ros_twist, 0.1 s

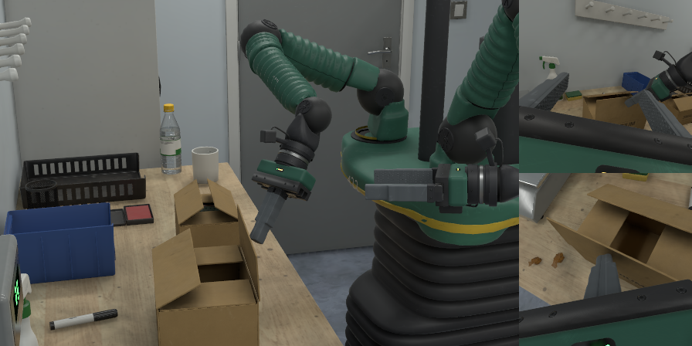R 468 158 205, 54 34 -77, 53 -85 0, 0. L 324 366 362, 86 -51 -7, -52 -85 -11, 110. Camera 871 1533 809, -27 -91 -32, -96 29 -1

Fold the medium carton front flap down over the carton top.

right_twist: {linear: {x: 0.109, y: -0.018, z: -0.028}, angular: {x: 0.00, y: 0.00, z: 0.00}}
right_gripper: {position: 0.000}
left_twist: {linear: {x: 0.000, y: 0.000, z: 0.000}, angular: {x: 0.00, y: 0.00, z: 0.00}}
left_gripper: {position: 0.110}
